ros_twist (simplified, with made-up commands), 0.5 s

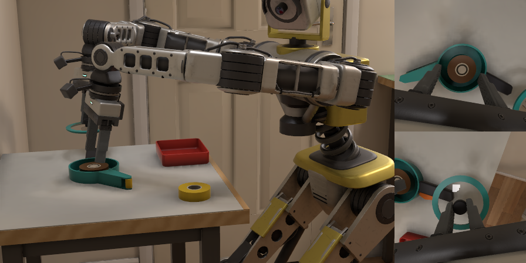R 529 -159 89, 17 4 -98, 23 -97 0, 24. L 566 7 59, 18 -8 -98, -4 -100 7, 71. Base. Camera 955 1322 445, -42 -87 -25, -90 44 -2

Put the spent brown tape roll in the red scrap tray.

right_twist: {linear: {x: 0.000, y: -0.001, z: 0.000}, angular: {x: 0.00, y: 0.00, z: 0.00}}
right_gripper: {position: 0.000}
left_twist: {linear: {x: 0.001, y: -0.012, z: -0.002}, angular: {x: 0.10, y: 0.01, z: -0.03}}
left_gripper: {position: 0.071}
cmd_vel: {linear: {x: 0.000, y: 0.000}, angular: {z: 0.000}}
